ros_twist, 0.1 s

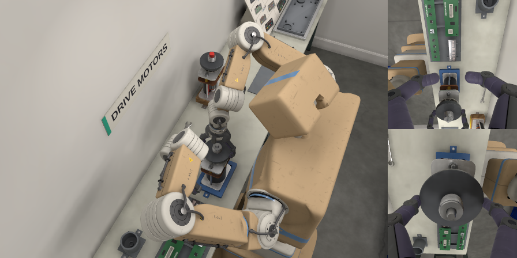R 273 -16 216, 0 0 -100, -100 -1 0, 96, tips 0 -58 147, 0 55 147. L 295 217 315, 0 0 -100, 100 1 0, 37, tips 0 27 130, 0 -27 130. Base. Camera 4 624 1388, 28 -49 -83, -89 -45 -4

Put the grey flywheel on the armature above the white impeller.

right_twist: {linear: {x: 0.000, y: -0.004, z: 0.003}, angular: {x: 0.00, y: 0.00, z: 0.00}}
right_gripper: {position: 0.082}
right_thumb: {thumb_x: 0.000, thumb_y: -0.191, thumb_z: 0.030}
right_index: {index_x: 0.000, index_y: 0.210, index_z: 0.099}
left_twist: {linear: {x: 0.000, y: 0.000, z: 0.000}, angular: {x: 0.00, y: 0.00, z: 0.00}}
left_gripper: {position: 0.037}
left_thumb: {thumb_x: 0.000, thumb_y: 0.000, thumb_z: 0.000}
left_index: {index_x: 0.000, index_y: 0.000, index_z: 0.000}
cmd_vel: {linear: {x: 0.000, y: 0.000}, angular: {z: 0.00}}
